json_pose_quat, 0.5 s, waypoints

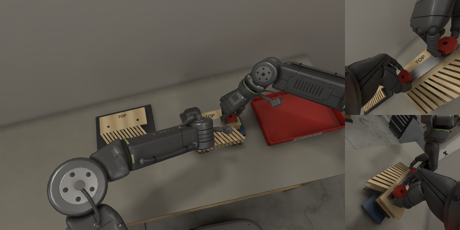R 542 -63 122, 0 -2 -100, -23 97 -2, 23, tips 14 16 104, 12 64 105, 5 38 53, -8 35 47, -18 35 43. L 539 56 122, -1 0 -100, -100 -4 1, 22, tips 13 -16 105, 13 -64 105, 5 -38 54, -8 -35 48, -18 -35 44. Base. Camera 253 107 814, 44 3 -90, -17 -98 -11
{"right": {"position": [0.542, -0.063, 0.122], "rotation": [0.002, 0.114, -0.993, 0.008], "gripper": 0.023, "thumb": [0.014, 0.016, 0.104], "index": [0.012, 0.064, 0.105], "middle": [0.005, 0.038, 0.053], "ring": [-0.008, 0.035, 0.047], "little": [-0.018, 0.035, 0.043]}, "left": {"position": [0.539, 0.056, 0.122], "rotation": [0.001, 0.721, -0.693, -0.004], "gripper": 0.022, "thumb": [0.013, -0.016, 0.105], "index": [0.013, -0.064, 0.105], "middle": [0.005, -0.038, 0.054], "ring": [-0.008, -0.035, 0.048], "little": [-0.018, -0.035, 0.044]}, "base": [0.000, 0.000, 0.000]}

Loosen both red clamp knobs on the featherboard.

{"right": {"position": [0.541, -0.061, 0.123], "rotation": [0.001, -0.397, -0.918, 0.001], "gripper": 0.026, "thumb": [0.013, 0.013, 0.104], "index": [0.012, 0.067, 0.105], "middle": [0.005, 0.037, 0.059], "ring": [-0.009, 0.034, 0.050], "little": [-0.018, 0.034, 0.047]}, "left": {"position": [0.537, 0.056, 0.123], "rotation": [0.000, 0.278, -0.961, 0.001], "gripper": 0.026, "thumb": [0.013, -0.013, 0.105], "index": [0.014, -0.066, 0.105], "middle": [0.005, -0.037, 0.059], "ring": [-0.008, -0.034, 0.053], "little": [-0.018, -0.034, 0.047]}}
